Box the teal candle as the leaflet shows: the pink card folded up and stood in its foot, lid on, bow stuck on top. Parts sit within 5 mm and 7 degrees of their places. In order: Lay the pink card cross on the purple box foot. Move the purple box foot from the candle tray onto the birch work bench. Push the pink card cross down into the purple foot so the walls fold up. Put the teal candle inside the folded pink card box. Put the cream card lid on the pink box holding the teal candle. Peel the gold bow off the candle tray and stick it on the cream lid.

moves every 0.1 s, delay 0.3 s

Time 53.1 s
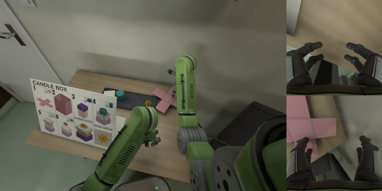C553 R555658381522593528556464575126t518426646i518575647m482574647r482426647e544631292 L498664300501600501596499529058t518537637i518463637m482464637r482536637e454620242

L475509476499480500500
L476508478499480501500
L477508480499480501500
L480507483500483501500
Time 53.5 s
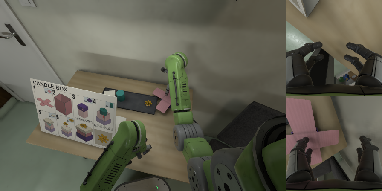C553 R548658385522593529556464575126t518426646i518575647m482574647r482426647e541629295 L490666290500600501586499551058t518537637i518463637m482464637r482536637e445623230

L483506486500486501500
L490503491
L496501496499497500500
L500500499
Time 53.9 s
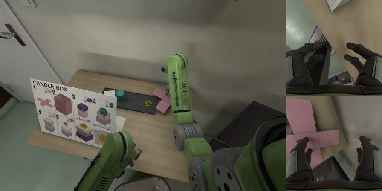C553 R548658385521593529556464575126t518426646i518575647m482574647r482426647e541629296 L480670282500600501567500574058t518537637i518463637m482464637r482536637e439625220

hold
hold
hold
R500498499
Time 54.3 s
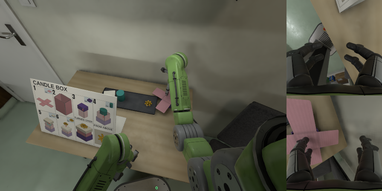C553 R548658385521593529556464575126t518426646i518575647m482574647r482426647e541629296 L478671280500600500564500577058t518537637i518463637m482464637r482536637e437625217

R500497499 L500499499
hold
L500499499
hold
hold
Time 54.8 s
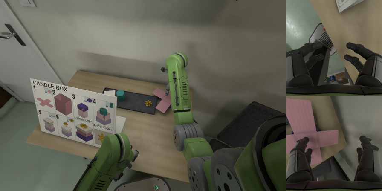C553 R548658385521593529556464575126t518426646i518575647m482574647r482426647e541629296 L478670281500600500564500577058t518537637i518463637m482464637r482536637e437625217

R500505500
R500512500
R500514499500501499500
R500511499
R500509499
R500510499
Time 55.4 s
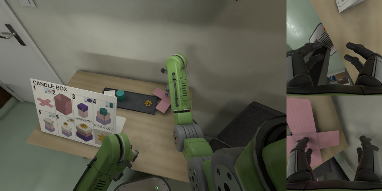C553 R548660385521593529556464575126t518426646i518575647m482574647r482426647e541629295 L478670280500600500564500577058t518537637i518463637m482464637r482536637e437625217

R500513499
R501515499
R501518498
R501521498
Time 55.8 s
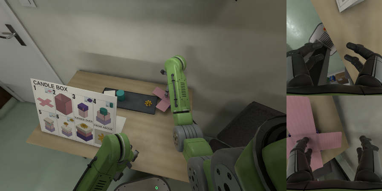C553 R548663386521594528556465575126t518426646i518575647m482574647r482426647e541630296 L478670281500600500564500577058t518537637i518463637m482464637r482536637e438625218

R501524498t500500501
R501526498
R501520499
R500509499r500501500
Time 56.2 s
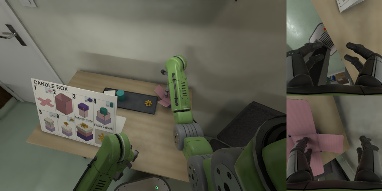C553 R548664386520594526557467576126t518426646i518575647m482574647r482426646e541629297 L478670281500600500564500577058t518537637i518463637m482464637r482536637e438625219

hold
hold
hold
R501505500501500499500
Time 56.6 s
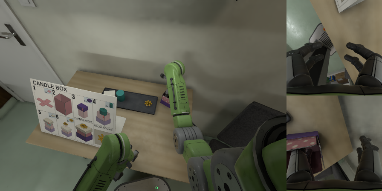C553 R548671385521594528556465575126t518425647i518575647m482574647r482426647e541632294 L478670281500600500564500577058t518537637i518463637m482464637r482536637e437625217

hold
hold
R500495498
R500484498t501502500
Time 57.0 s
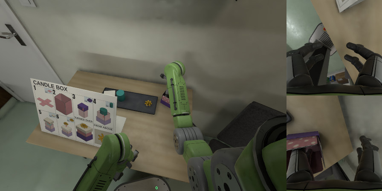C553 R548671386521594528557465575126t518425647i518575647m482574647r482426646e541632294 L478670281500600500564500577058t518537637i518463637m482464637r482536637e438625218

R500469500t500501500
R500461499e498491509
R499458499t500499500e498490512
R496460499t500502500i500497500m500497500r500503500
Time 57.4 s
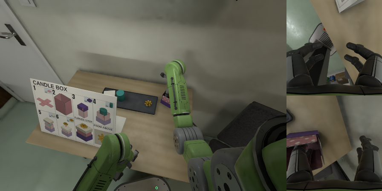C553 R548667385521593529556464575126t519427647i518575647m482574647r482426646e541631293 L478670280500600500564500577058t518537637i518463637m482464637r482536637e437625217

R482473499498504502500t500508500i500491500m500492500r500509500
R466489498497508504500t500511500i500488500m500489500r500512500
R453499497496511505500t500510499i500489499m500490499r500512500
R446502497496512505500t500508499i500490499m500490499r500511500
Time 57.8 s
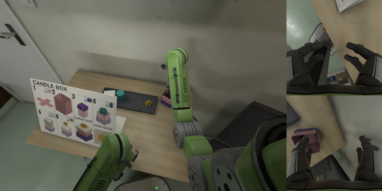C553 R547650385522593529556464574126t518428647i518572647m482572647r482428647e540627298 L478670281500600500564500577058t518537637i518463637m482464637r482536637e437625218

R443503496496513506500t500506500i500489500m500490500r500512500
R442503496496513506500t500505500i500488500m500489500r500512500
R442503496496512507500t500506500i500488500m500488500r500512500
R443504497496512507500t500507500i500489500m500489500r500510500e476483512
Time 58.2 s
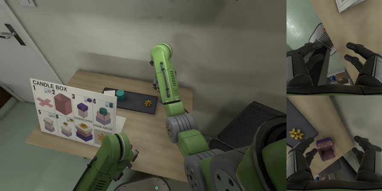C553 R527650384519596521570472566101t518441646i518558646m482558647r482443647e534621301 L478670280500600500564500577058t518537637i518463637m482464637r482536637e437625217

R443504497496513507500t500508500i500495500m500495500r500505500e476483513
R443504496496513507500t500509500i500495500m500495500r500503500e475482512
R443503496496512507500t500509500e475480512
R444503496496512507500t500501500i500493500m500494500r500507500e475479512
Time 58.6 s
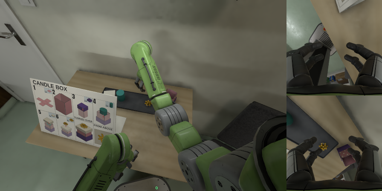C553 R504652383514598512583482553080t518448647i518544647m482545647r482457647e524613306 L478670280500600500564500577058t518537637i518463637m482464637r482536637e438625217

R446503497497512507500t500508500i500482498m500481498r500518498e475479511
R451502497497511506500t500501500i500499500m500499500r500501500e477480511 Le501500500
R461502497498509505500t500502500i500505500m500504500r500495500
R472501498499506504500
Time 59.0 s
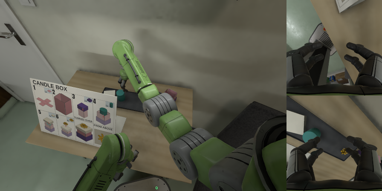C553 R480654381507600504592492538067t518456647i518539647m482540647r482461647e514605311 L478670280500600500564500577058t518537637i518463637m482464637r482536637e438625217

R485500499500503503500
R494499500500502502500
hold
hold
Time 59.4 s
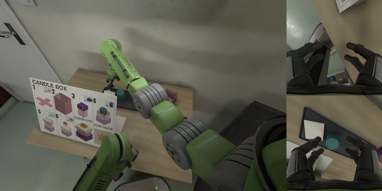C553 R465654380502600500596498527065t518459647i518540646m482540647r482460647e506597315 L478669280500600500564500577058t518537637i518463637m482464637r482536637e438624217

R501500499
hold
hold
hold
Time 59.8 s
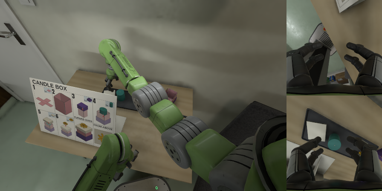C553 R464654381501600500596499526066t518459647i518540646m482541647r482460646e505596316 L478669280500600500564500577058t518537637i518463637m482464637r482536637e438624217

hold
R502499499
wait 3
R501504499
R501509499t500503500i500497500m500497500r500503500
R502513499500500501500i500495500m500495500r500505500
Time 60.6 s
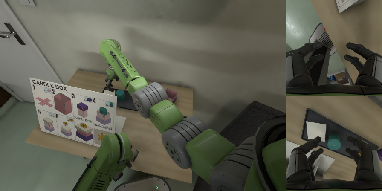C553 R464654381501600500596499526066t518459647i518540646m482541647r482460646e505596315 L478669280500600500564500577058t518537637i518463637m482464637r482536637e438624217

R502513499t500511498i500484498m500484498r500516498
R501513499t500501500i500499500m500499500r500501500
R501510499t500501500i500502500m500501500r500498500
R501506499t500497501i500506501r500494501
